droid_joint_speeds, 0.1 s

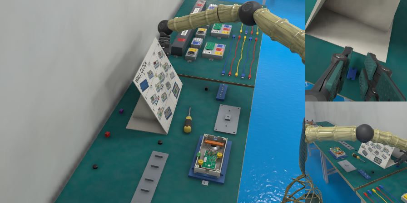R joints 102 50 40 48 -17 -81 62, 843 -588 51, -4 62 -79, 100 8 1, 24. Torso joints 617. Base. Camera 496 1149 1105, 18 -79 -58, -97 -22 0

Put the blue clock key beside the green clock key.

[-0.07, -0.02, 0.00, -0.05, 0.03, 0.02, -0.04, 0.79, 0.000, 0.000, 0.000, 0.00]
